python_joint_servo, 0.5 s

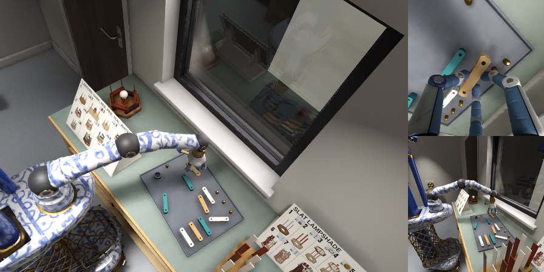R joints 23 65 -3 50 3 64 -23, 638 -253 84, 1 0 -100, 100 -4 1, 23, tips 0 -22 147, 15 9 145, -16 10 145. Torso joints 587. Base. Camera 60 -632 1423, 47 30 -83, 71 -69 15
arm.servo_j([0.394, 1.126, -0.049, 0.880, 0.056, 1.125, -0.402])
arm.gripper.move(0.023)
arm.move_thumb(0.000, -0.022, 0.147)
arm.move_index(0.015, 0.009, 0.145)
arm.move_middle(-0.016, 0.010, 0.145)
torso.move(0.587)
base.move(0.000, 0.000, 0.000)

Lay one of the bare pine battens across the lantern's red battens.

arm.servo_j([0.208, 0.922, 0.037, 1.180, -0.033, 1.037, -0.573])
arm.gripper.move(0.008)
arm.move_thumb(0.000, -0.015, 0.144)
arm.move_index(0.015, 0.005, 0.145)
arm.move_middle(-0.016, 0.005, 0.144)
